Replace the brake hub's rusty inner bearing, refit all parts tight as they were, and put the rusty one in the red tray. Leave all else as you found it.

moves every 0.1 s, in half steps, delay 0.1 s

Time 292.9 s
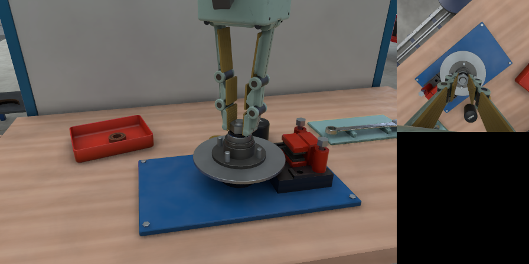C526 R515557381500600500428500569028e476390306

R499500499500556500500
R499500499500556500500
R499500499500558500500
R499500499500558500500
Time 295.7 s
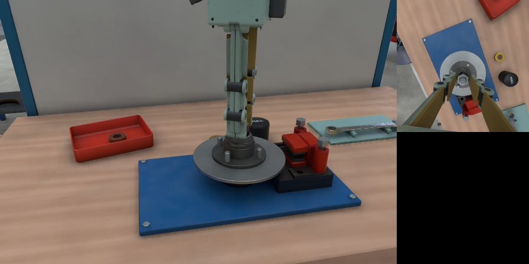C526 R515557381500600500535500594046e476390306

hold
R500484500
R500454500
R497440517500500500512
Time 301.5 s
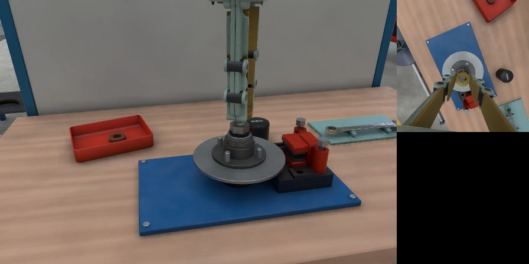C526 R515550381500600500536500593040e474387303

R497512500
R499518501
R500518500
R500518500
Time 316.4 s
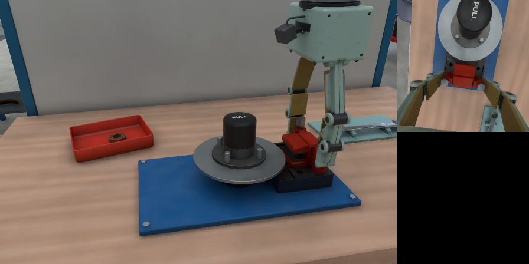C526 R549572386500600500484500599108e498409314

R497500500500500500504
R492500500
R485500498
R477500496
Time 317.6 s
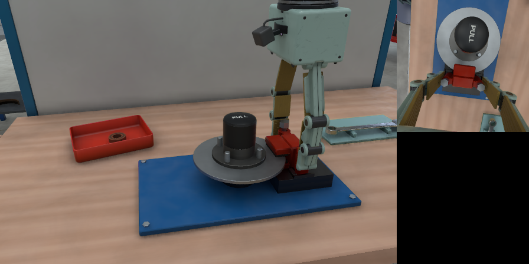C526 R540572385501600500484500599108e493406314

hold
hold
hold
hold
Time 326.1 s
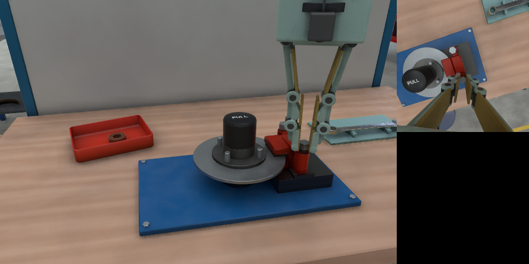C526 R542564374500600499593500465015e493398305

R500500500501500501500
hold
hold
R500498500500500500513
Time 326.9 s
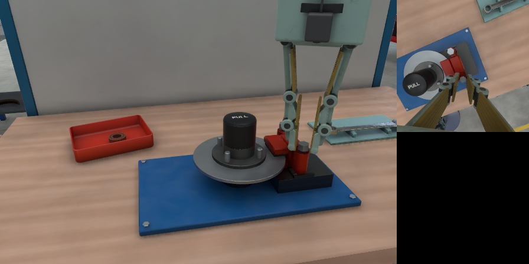C526 R542564374500600500593500464028e493398305

hold
R500500500500482500500
R500500500500448500500
R500500500500424500500
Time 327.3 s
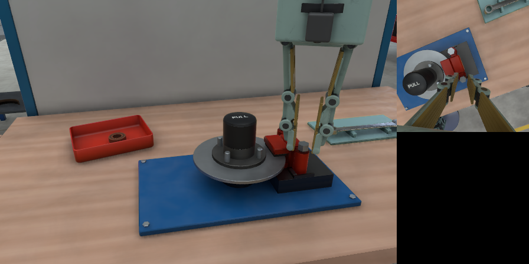C526 R542564374500600500596500473028e493398305

R500500500500418500500
R500500500500418500500
R500500500500418500500
R500500500500418500500
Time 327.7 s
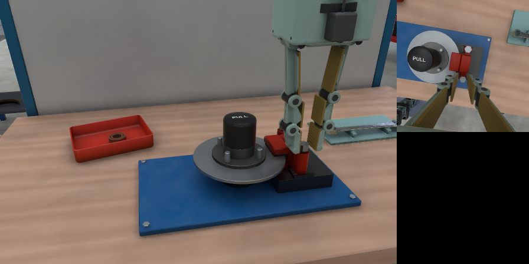C526 R542564374500600500594500534028e493398305

R500500500500418500500
R500500500500418500500
R500500500500418500500
R500500500500418500500
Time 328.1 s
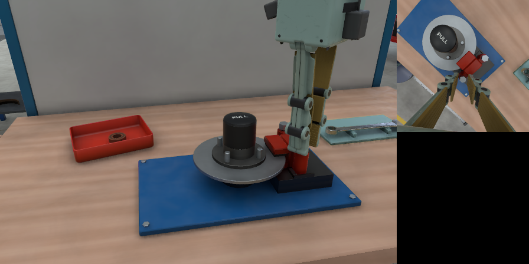C526 R542564374500600500557500582028e493398305

R500500500500418500500
R500500500500418500500
R500500500500418500500
R500500500500418500500
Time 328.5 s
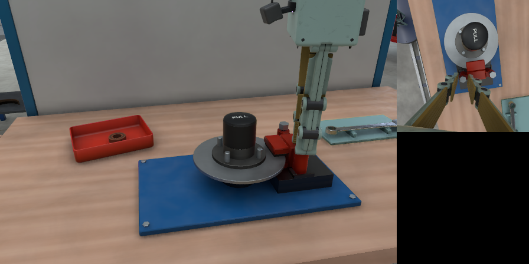C526 R542564374500600500499500600028e493397305

R500500500500418500500
R500500500500418500500
R500500500500418500500
R500500500500418500500
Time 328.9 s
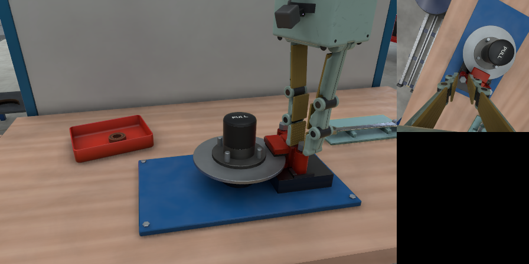C526 R542564374500600500441500581028e493397305

R500500500500418500500
R500500500500418500500
R500500500500418500500
R500500500500418500500
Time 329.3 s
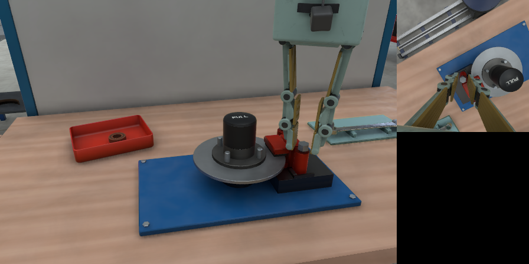C526 R542564374500600500405500531028e493397305

R500500500500418500500
R500500500500418500500
R500500500500418500500
R500500500500418500500
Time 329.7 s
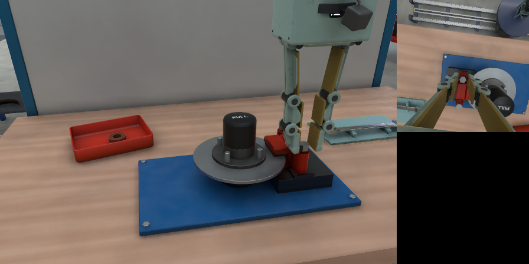C526 R542564374500600500405500470028e493397305

R500500500500418500500
R500500500500418500500
R500500500500418500500
R500500500500418500500
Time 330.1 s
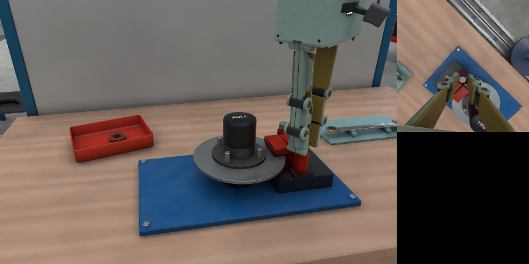C526 R542564374500600500440500420028e493397305

R500500500500418500500
R500500500500418500500
R500500500500420500500
R500500500500444500500
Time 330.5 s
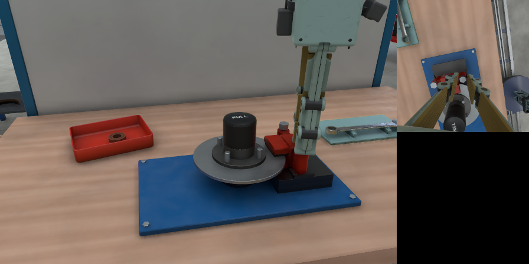C526 R542564375500600500497500400028e493398305

R500500500500476500500
hold
hold
R500500500500500500472
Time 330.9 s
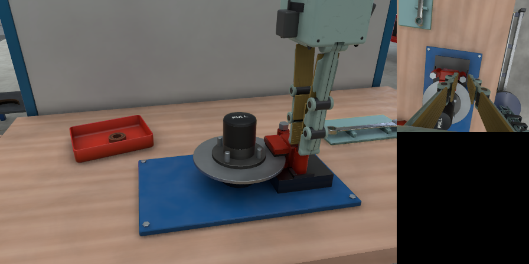C526 R542564375500600500515500401028e493398305

hold
hold
hold
hold
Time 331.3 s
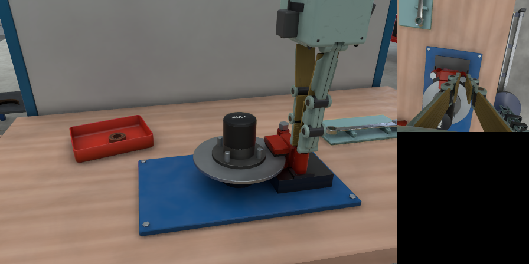C526 R542564375500600500516500401016e493398305

hold
hold
hold
R500500500500512500500
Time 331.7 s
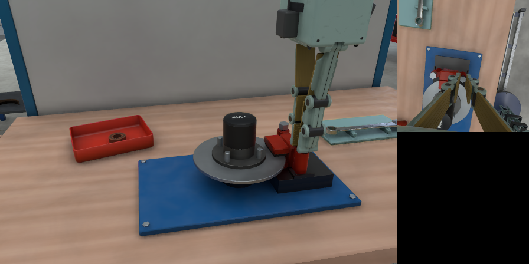C526 R542564375500600500516500401015e493398305

R500500500500542500500
R500500500500568500500
R500500500500580500500
R500500500500582500500
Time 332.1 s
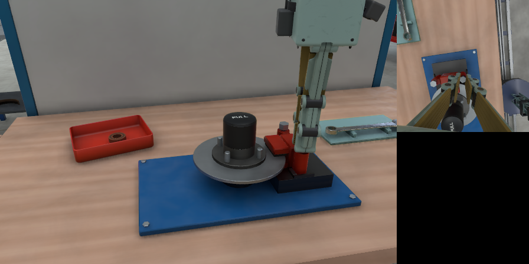C526 R542564375500600500472500404015e493398305

R500500500500582500500
R500500500500582500500
R500500500500582500500
R500500500500584500500
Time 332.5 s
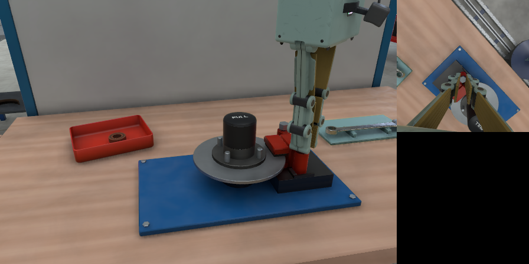C526 R542564375500600500422500438015e493398305

R500500500500584500500
R500500500500582500500
R500500500500580500500
R500500500500582500500
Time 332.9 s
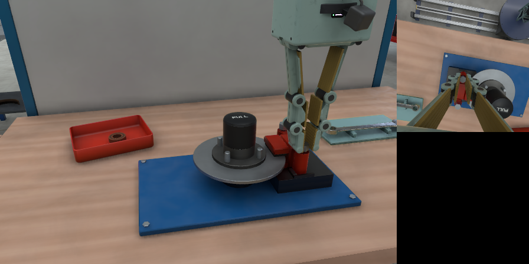C526 R542564375500600500400500495015e493398305

R500500500500582500500
R500500500500582500500
R500500500500582500500
R500500500500582500500
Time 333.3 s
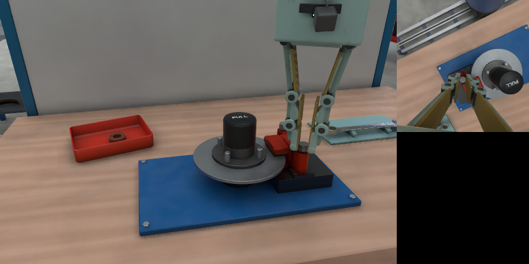C526 R542564375500600500416500554015e493398305

R500500500500582500500
R500500500500582500500
R500500500500582500500
R500500500500582500500
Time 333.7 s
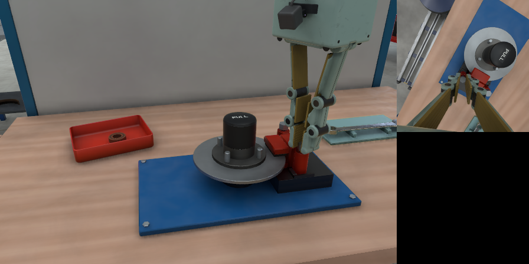C526 R542564375500600500463500593015e493398305

R500500500500582500500
R500500500500582500500
R500500500500582500500
R500500500500582500500
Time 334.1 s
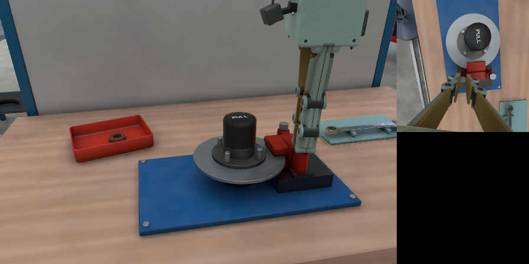C526 R542564375500600500523500597015e493398305

R500500500500584500500
R500500500500582500500
R500500500500582500500
R500500500500582500500
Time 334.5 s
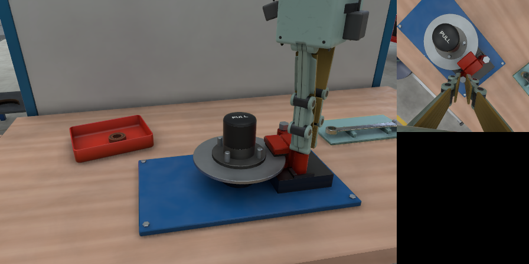C526 R542564375500600500576500565015e493398305

R500500500500582500500
R500500500500582500500
R500500500500582500500
R500500500500582500500
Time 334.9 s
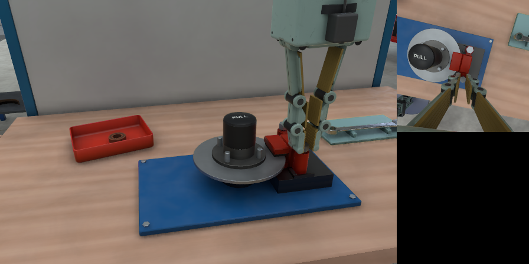C526 R542564375500600500600500509015e493398305

R500500500500582500500
R500500500500566500500
R500500500500534500500
hold
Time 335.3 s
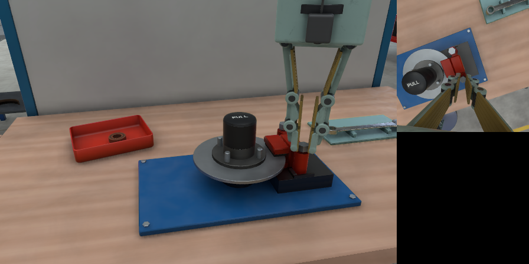C526 R542564375500600500593500464015e493398305

hold
R500500500500500500513
hold
hold
hold
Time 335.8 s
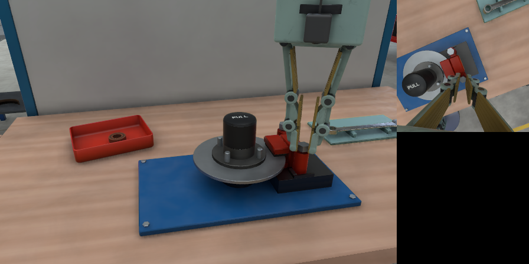C526 R542564375500600500593500464028e493398305

R500500500500496500500
R500500500500468500500
R500500500500436500500
R500500500500420500500
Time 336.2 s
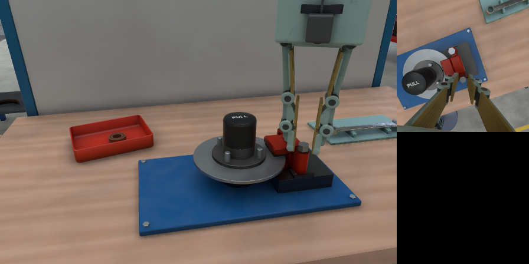C526 R542564375500600500598500479028e493398305

R500500500500418500500
R500500500500418500500
R500500500500418500500
R500500500500418500500
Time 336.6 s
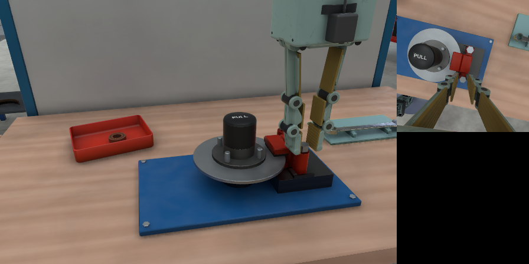C526 R542564375500600500592500540028e493398305

R500500500499418501500
R500500500499418501500
R500500500500418500500
R499500499500418500500
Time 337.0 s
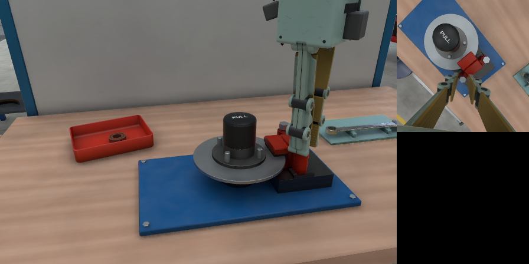C526 R542564375500600500552500586028e493398305

R500500500500418500500
R500502500500418500500
R500500500500418500500
R500500500500418500500
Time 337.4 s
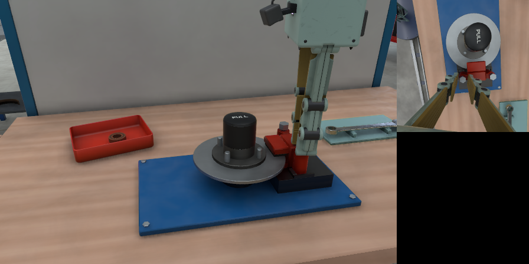C526 R542564374500600500492500600028e493398305

R500500500500418500500
R500500500500418500500
R500500500500418500500
R500500500500418500500
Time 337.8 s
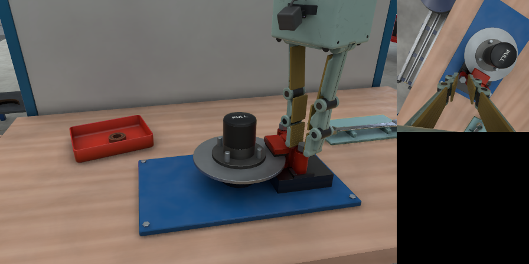C526 R542564375500600500436500577028e493398305

R500500500500418500500
R500500500500418500500
R500500500500418500500
R500500500500418500500
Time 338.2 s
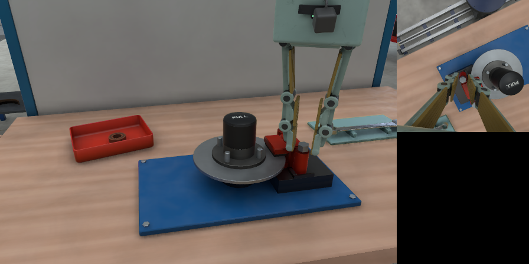C526 R542564374500600500403500525028e493398305

R500500500500418500500
R500500500500418500500
R500500500500418500500
R500500500500418500500
